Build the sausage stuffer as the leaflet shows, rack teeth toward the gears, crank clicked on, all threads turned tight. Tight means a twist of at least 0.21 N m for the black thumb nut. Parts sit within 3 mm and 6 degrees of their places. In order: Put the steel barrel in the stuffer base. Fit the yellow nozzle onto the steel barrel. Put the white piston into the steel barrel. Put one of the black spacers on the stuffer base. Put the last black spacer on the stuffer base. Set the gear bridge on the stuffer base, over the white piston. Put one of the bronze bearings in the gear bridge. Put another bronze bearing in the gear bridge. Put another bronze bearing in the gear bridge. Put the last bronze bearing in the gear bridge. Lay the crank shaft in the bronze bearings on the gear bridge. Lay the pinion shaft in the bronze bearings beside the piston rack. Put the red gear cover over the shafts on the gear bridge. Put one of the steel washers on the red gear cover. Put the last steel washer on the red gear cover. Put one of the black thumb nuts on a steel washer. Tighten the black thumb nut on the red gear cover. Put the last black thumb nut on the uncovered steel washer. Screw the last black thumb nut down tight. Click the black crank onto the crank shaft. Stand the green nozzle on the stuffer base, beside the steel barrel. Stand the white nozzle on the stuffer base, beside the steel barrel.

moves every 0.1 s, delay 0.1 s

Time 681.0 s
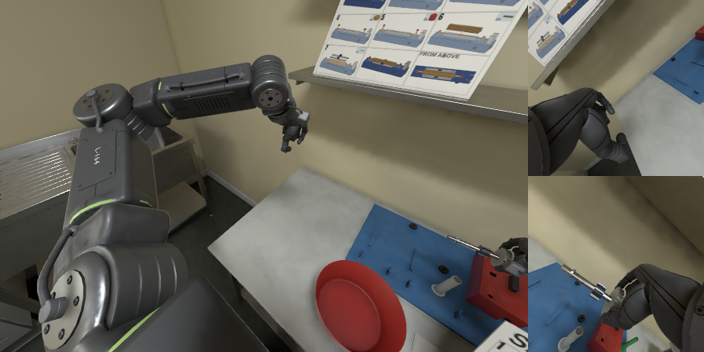C541 R639609301516595528561468573026t511514604i512566605m506538553r491536547l481535543e615555200 L519568358500600500435499424022t513485591i514437591m506464562r492466555l482467550e426537337 E541540

B501433499
B501432499
B501431499
B501430500
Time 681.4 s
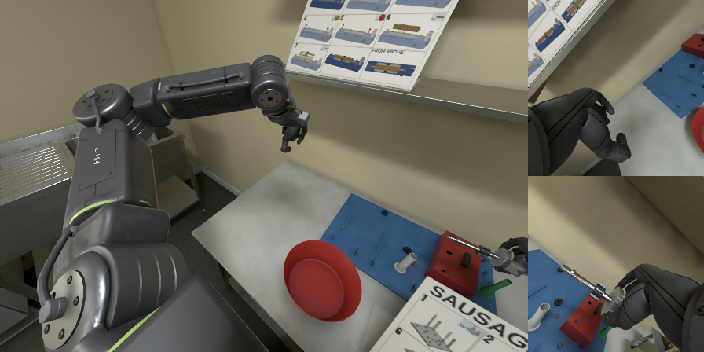C541 R638609301516595528561468573026t511514604i512566605m506538553r491536547l481535543e615555200 L518568358500600500435500424022t513485591i514437591m506464562r492466555l482467550e425537337 E541540

B501429500
B501429499
B501430499
B501432499
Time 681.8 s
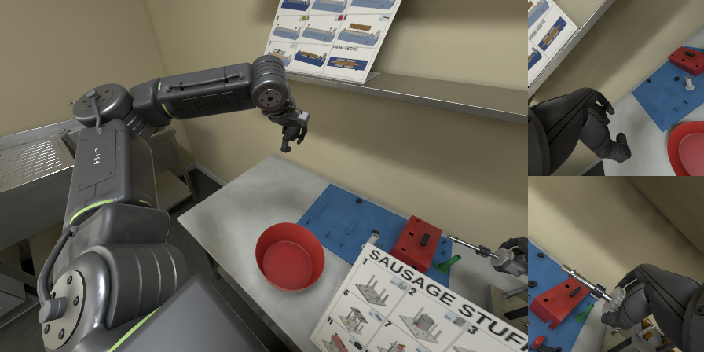C541 R638609301516595528561468573026t511514604i512566605m506538553r491536547l481535543e615555201 L518568358500600500435499424022t513485591i514437591m506464562r492466555l482467550e425537337 E541540

B501434499
B501437499
B501440500
B501443500
